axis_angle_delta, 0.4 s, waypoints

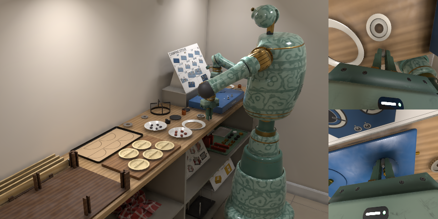R 431 -305 940, 1 -1 -100, -14 -99 0, 11. L 330 137 883, 0 0 -100, -60 -80 0, 11. Base. Camera -263 2016 1706, 40 -84 -37, -90 -43 0

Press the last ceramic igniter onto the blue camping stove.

right position: 0.1 -0.1 0.2; gripper: 0.0
left position: 0.0 0.1 -0.3; rotation: 0.88 -0.46 -0.09 0.1; gripper: 0.0
base: 0.0 0.0 0.0
